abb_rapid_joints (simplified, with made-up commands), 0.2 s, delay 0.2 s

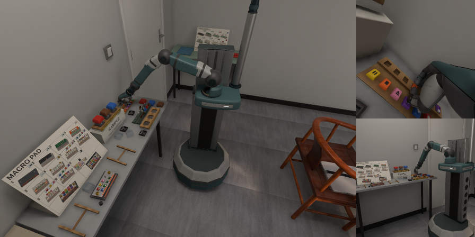R joints 95 64 76 -1 -1, 8 -698 760, -2 -5 -100, -8 -100 5, 2, tips 18 34 106, 18 59 108, 6 43 72. Torso joints 617. Base. Camera 1169 -67 1691, -75 -11 -65, -15 99 1
MoveAbsJ [95.5,64.4,76.4,-1.0,-1.0], v10, fine, tool0;
g_MoveTo 2.5;
Set_thumb [17.9,33.6,105.9];
Set_index [18.4,58.8,107.6];
Set_middle [6.4,43.3,72.3];
Set_torso [616.8];
Set_base [0.0,0.0,0.0];

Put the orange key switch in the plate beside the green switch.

MoveAbsJ [95.5,61.5,77.9,0.5,-1.0], v100, fine, tool0;
g_MoveTo 0.0;
Set_thumb [18.0,42.6,101.9];
Set_index [20.3,50.9,103.4];
Set_middle [6.4,43.3,68.5];
Set_base [-0.2,0.0,0.0];
